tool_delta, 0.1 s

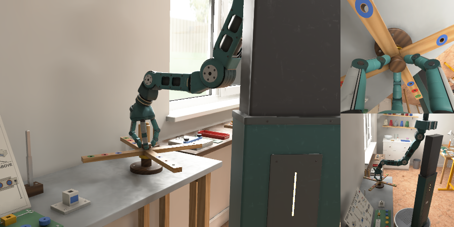R -87 313 1231, 13 99 -6, 88 -14 -45, 34, tips 0 -25 152, 22 13 152, -22 13 152. Base. Camera 412, 0 16 99, 100 -1 0

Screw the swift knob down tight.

R500500499500505464501t500499500i501500500m498501500 B500500500
